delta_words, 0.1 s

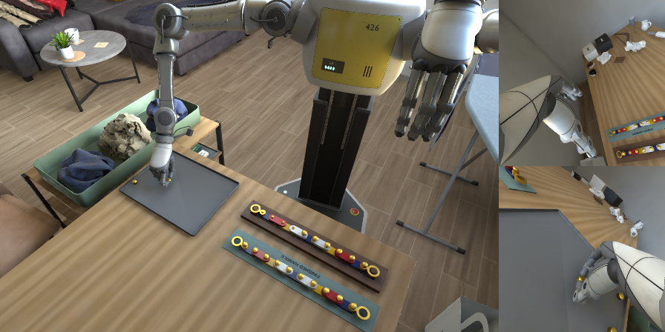R -306 843 771, 0 100 0, -23 0 -97, 2, tips 18 38 122, 18 65 124, 7 48 68, -11 46 60. L 251 280 412, 0 100 0, 37 0 93, 104, tips 9 10 133, 25 -112 135, 6 -113 135, -11 -113 131. Base. Camera 863, -1 71 71, 100 1 0

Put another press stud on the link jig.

R right 5 up 19 near 3 tipaway 0 close 2t500502500i501497499m500500503r500500503 L right 0 tipaway 0 B500500500
